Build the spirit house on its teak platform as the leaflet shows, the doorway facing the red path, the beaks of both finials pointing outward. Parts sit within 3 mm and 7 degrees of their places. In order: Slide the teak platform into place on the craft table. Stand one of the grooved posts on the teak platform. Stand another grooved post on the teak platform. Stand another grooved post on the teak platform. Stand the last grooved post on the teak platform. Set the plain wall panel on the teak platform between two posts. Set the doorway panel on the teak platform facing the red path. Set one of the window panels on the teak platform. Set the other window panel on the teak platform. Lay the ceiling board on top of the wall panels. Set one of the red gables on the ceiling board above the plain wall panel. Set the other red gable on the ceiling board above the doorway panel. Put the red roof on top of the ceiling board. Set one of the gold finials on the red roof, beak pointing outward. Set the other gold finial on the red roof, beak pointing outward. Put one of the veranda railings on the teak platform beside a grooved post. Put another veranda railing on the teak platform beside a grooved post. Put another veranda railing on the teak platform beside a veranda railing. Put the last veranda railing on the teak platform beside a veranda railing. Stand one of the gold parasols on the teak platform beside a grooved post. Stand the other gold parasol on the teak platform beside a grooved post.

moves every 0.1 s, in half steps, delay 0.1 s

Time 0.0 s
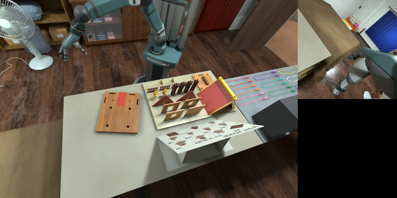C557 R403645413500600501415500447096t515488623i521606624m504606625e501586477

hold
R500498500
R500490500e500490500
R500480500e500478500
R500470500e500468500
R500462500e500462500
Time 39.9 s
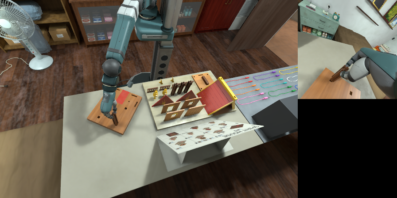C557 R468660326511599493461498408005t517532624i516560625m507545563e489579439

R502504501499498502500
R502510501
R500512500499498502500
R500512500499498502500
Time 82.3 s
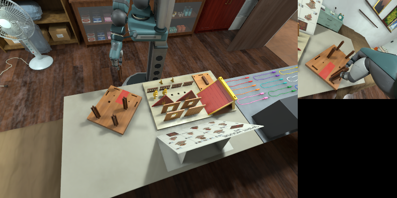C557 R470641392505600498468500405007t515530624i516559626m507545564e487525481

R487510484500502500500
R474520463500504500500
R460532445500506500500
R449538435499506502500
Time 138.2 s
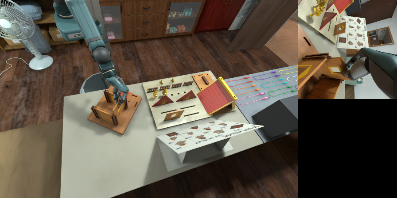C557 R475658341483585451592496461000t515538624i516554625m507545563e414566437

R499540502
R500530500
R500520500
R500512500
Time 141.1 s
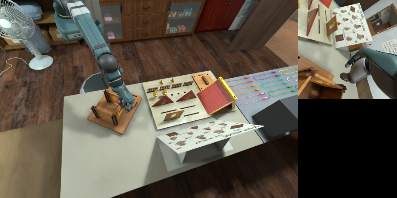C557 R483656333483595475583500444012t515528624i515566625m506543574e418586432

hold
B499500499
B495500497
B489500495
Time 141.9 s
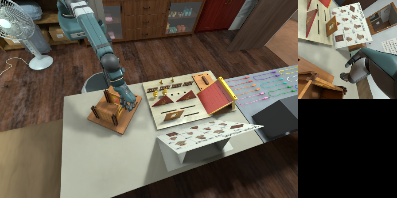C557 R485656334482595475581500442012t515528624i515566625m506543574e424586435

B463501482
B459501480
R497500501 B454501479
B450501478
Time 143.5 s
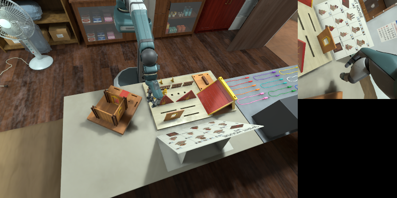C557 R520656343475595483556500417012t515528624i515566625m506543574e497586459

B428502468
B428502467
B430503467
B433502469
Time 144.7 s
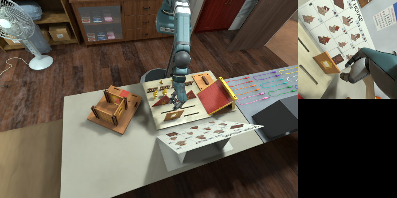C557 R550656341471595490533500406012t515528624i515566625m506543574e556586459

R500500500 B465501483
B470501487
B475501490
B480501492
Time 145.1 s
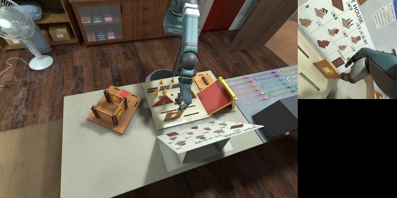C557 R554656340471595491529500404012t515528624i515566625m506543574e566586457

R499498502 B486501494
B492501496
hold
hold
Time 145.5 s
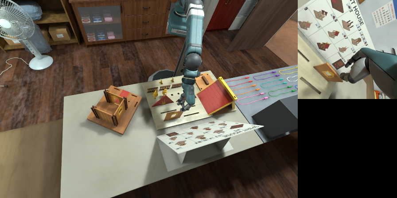C557 R556656340470595491528500404012t515528624i515566625m506543574e569585457

hold
hold
hold
hold
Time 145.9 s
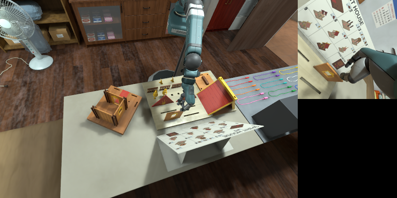C557 R556656340471595492527500404012t515528624i515566625m506543574e569585457

hold
hold
hold
R496522499 B500500500
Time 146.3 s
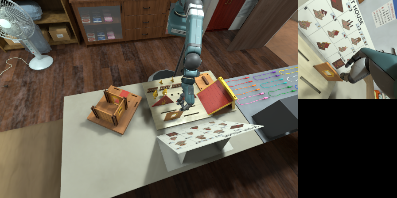C557 R555656340470595491527500404012t515528624i515566625m506543574e569586457

R489546498
R489554498
R494550498500500500500
R497542501
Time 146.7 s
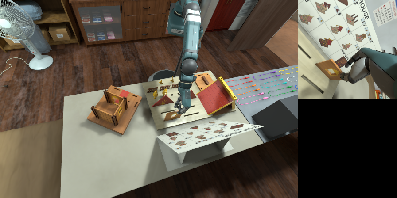C557 R553668340470595492527500404012t515528624i515566625m506543574e568594456

R500534500
R500520500
R500506500
hold
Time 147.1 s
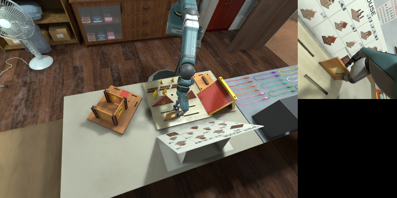C557 R553671339470595492527500404012t515528624i515566625m506543574e568598455

hold
hold
hold
R502500501
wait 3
Rt500504500i500496500
hold
Ri500495500
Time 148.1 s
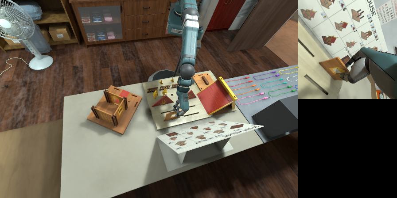C557 R554671339470595492527500404008t515531624i515563625m506543574e568597455

Rt500503500i501495500
Rt500503500i501495500
Ri501495500
Rt500503500i500495500
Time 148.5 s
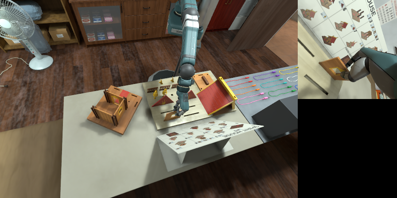C557 R554671339470595492527500404002t515534624i516558625m506544574e568597455

Rt500503500i500495500
Rt500503500i501495500
Rt500501501
Rt500502499i501496498m500500499
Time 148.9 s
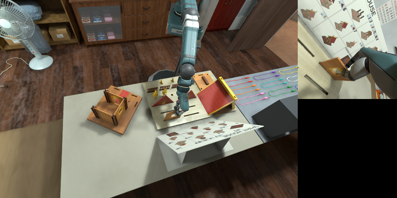C557 R554671339470595492527500404000t515535624i516554626m506544574e568597455

Rt501507498i501493497m500500497
R500490500t501508497
R500474500t501509498i501493498m500500497
R501458503m500500497
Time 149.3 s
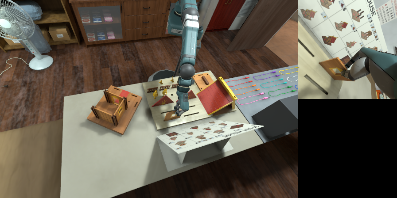C557 R554669339470595492527500404000t516536624i517553625m506544571e568596456

R498446503t500507498m500500497
R495432504i501492497m500500497
R491416506
R490404508502500501500t501507498m500500497
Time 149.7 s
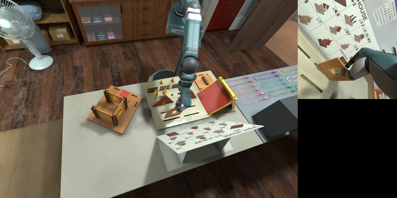C557 R552654340470595492527500404000t515536624i517553626m506544568e568585457

R492402509
R491406506m500500497
R491414506
R491428506500500500500m500501498
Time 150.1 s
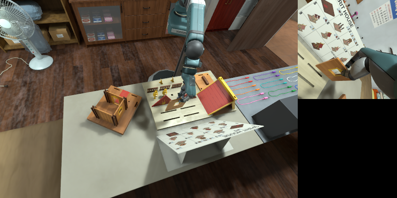C557 R551636341469595492527501404000t515536624i517553625m506544565e567576460

R494448506
R496468502
R497486501
R497498501500500500500
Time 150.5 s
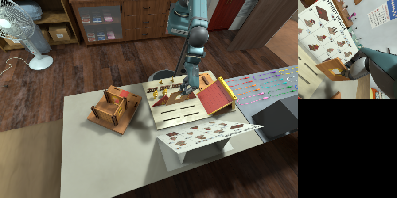C557 R550626342469595492527501404000t515536624i517553625m506545564e567574461

R499500502
hold
hold
B501500500
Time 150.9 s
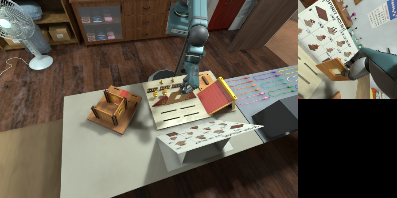C557 R550626342469595493527501404000t515536624i517553625m506545564e567573461

B504500502
B509500503
B514500504
Rt502508498m500500499 B519500505
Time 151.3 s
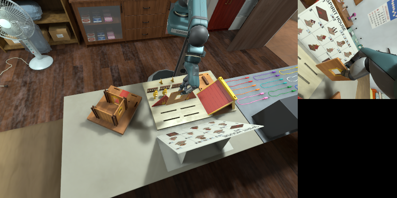C557 R548626342469595492528501404000t515536624i517553625m506545564e564573461

B524500507
B528500508
B532500509
B537500511
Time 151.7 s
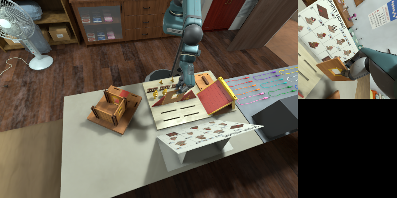C557 R543626343469595491530501405000t515537624i517553626m506545563e555573463

B541500513
B545500515
B548501517
B552501519
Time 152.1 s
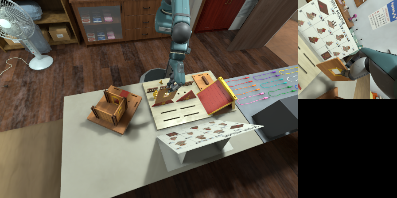C557 R531626345470595490534501406000t515537624i517553626m506545563e539573465

B555501518
B558501519
B561501520
R503500499 B564501521
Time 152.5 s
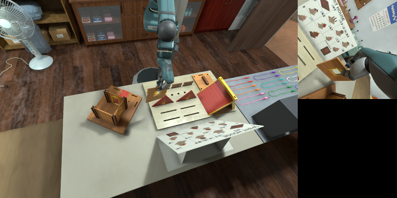C557 R520626347470595488539501408000t516537624i517553626m506545563e518573467

B566501522
B568502524
B570502524
B572502523
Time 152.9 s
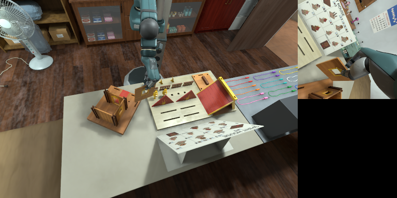C557 R505626347471595486546501411000t516537624i517553626m506545563e494574467

B572502523
B573502524
B574502524
B574502524
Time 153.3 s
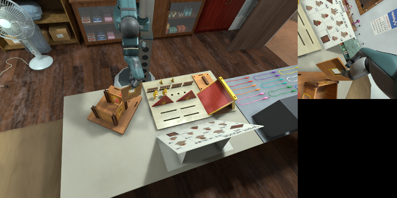C557 R488626347472595484552501415000t516537624i517553626m506545563e468574465

B574502524
B574502523
B573501523
B571501523
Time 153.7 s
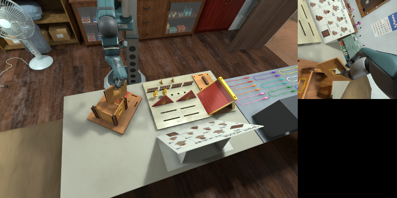C557 R467626344474595482559501419000t516537624i517553626m506545563e441574461

B570502525
B569502525
B567501521
B564501520
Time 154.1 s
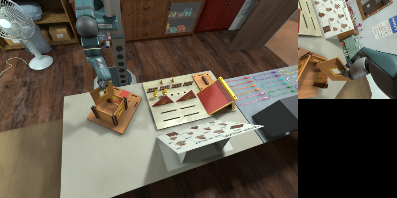C557 R454626342475595480564501424000t516537624i517553626m506545563e417574456

Rt503508497i501493498 B562501521
B560501521
B556501519
B553501518
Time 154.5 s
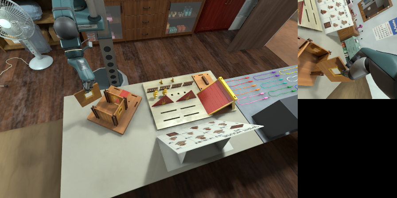C557 R438626338476595479570501428000t517537624i516554626m506545563e396574450

R502498501 B550501517
Rt500507498 B546501515
B542501514
B538501512
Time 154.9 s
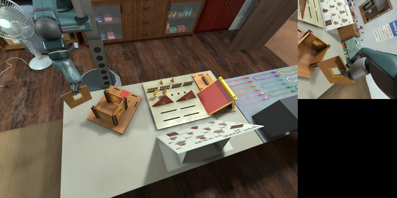C557 R428626334478595477573501432000t516537624i516554626m506545563e381574445

B534501510
R499500502 B529501509
B525501507
B520500505
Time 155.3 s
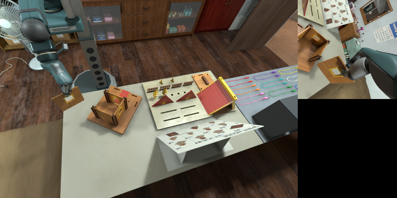C557 R422626332478595477575501434000t516537624i516553626m506545563e371573441

B516500504
B511500504
B506500504
B503500505
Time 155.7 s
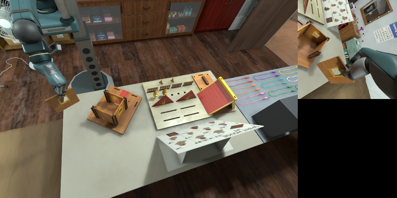C557 R417626331478595477576501435000t516537624i516553626m506545563e366573439

B506501514
B512501530
R500498500 B519501544
R502498501 B524502554
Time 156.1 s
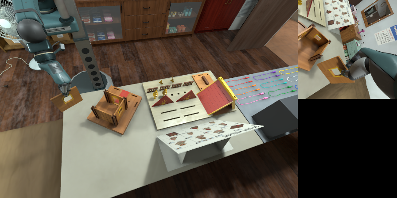C557 R429626336480595475581501441000t516537624i516553626m506545563e368573439

R502500501 B528502561
B529502563
B529502563
B527502559
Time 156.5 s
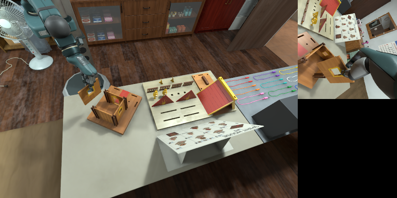C557 R449626348485595472590501456000t516537624i516553626m506545563e372574439

B522501550
B516501537
B510501524
R500500500
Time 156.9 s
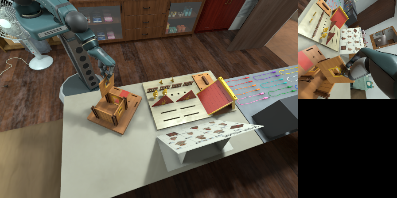C557 R464626360489595470595501470000t516537624i516553626m506545563e374574440

R497500498
hold
hold
hold
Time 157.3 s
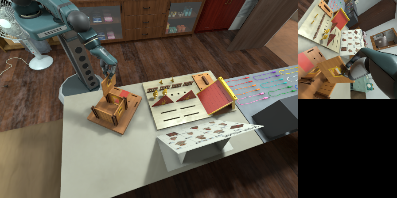C557 R464627360489595470595501469000t516537624i516553626m506545563e374574440

hold
hold
hold
hold
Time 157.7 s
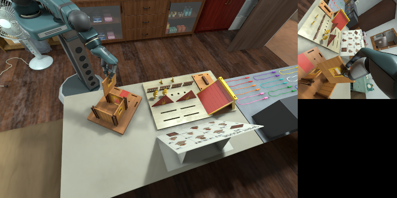C557 R464627361489595470595501470000t516537624i516553626m506545563e374574440

R479496506499502497500 B500500500
R457494514498504496500
R434488523499508494500
R422488527498510492500
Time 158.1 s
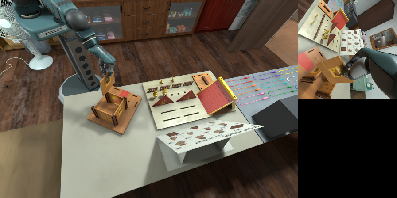C557 R458626363491595469595499468000t516537624i516553626m506545563e367558444

R422490527497510493500
R426492525499508494500
R442494519499506497500
R461496512501504498500t499507498i501492497
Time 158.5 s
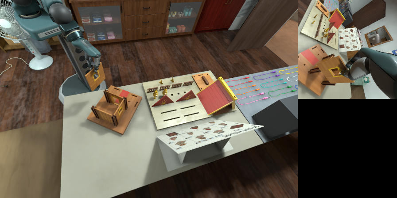C557 R442623368495595468592492462000t516537624i516553626m506545563e357542450

R479498506
R493500500500502500500
hold
hold
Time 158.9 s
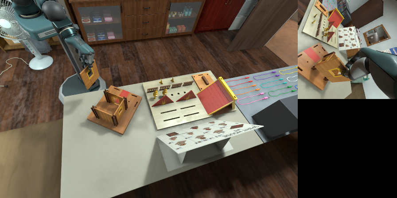C557 R438623369495595468591491460000t515537624i516553626m506545563e355541451

hold
hold
B496500497
Rt502508498 B486500486
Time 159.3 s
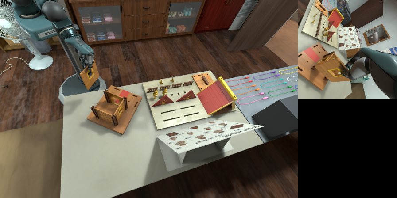C557 R438623369495595468591492460000t515537624i516553626m506545563e355541452

B472501473
R501498503 B458501464
B448501458
B443502450
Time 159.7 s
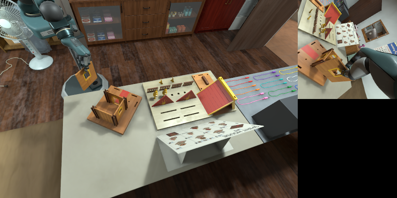C557 R435623368492595469587492451000t515537624i516553626m506545563e362541460

B443502446
R497500498 B448502450
B456501457
B467501468
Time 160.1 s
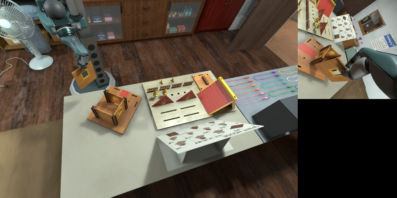C557 R431623368486595470578492438000t515537624i516553626m506545563e372541469

R498500499 B481500482
R498500499 B497500494
R500498500 B512500498
B525500496
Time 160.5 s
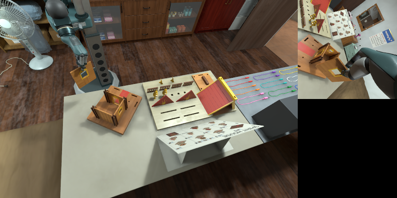C557 R430623368485595471576492435000t515537624i516553626m506545563e374541470

B536500493
R496500499 B546499493
B555499493
B560499496
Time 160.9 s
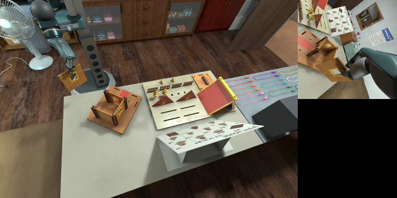C557 R410623358485595471575492434000t515537624i516553626m506545563e355541461

B562499497
R502500501500500500500 B561499497
B558500498
B552500499
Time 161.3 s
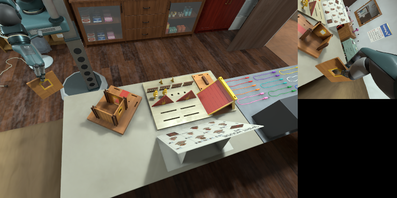C557 R384623345485595471574492433000t515537624i516553626m506545563e331541449

B544500498
B532500498
B520500499
R503498502 B508500501
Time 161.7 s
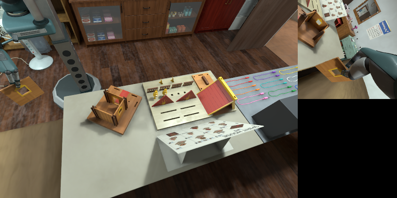C557 R370623338485595472574492433000t515537624i516553626m506545563e317541442

B502500508
B502500520
B506500533
R500500500 B509500543
